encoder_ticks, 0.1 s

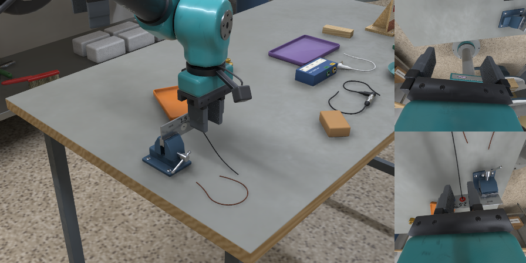R joints -22 60 73 -22 56 109, 733 -2 889, 0 0 -100, -96 -29 0, 30. L joints -12 27 101 -23 58 26, 604 227 1051, 0 0 -100, 0 -100 0, 94. Camera 330 -703 1352, 41 75 -52, 87 -48 -1
1797,2731,2882,1792,2688,3289,30,1906,2357,3197,1785,2713,2342,94

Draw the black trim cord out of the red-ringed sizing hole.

1804,2752,2886,1783,2662,3296,30,1906,2357,3197,1785,2713,2342,94
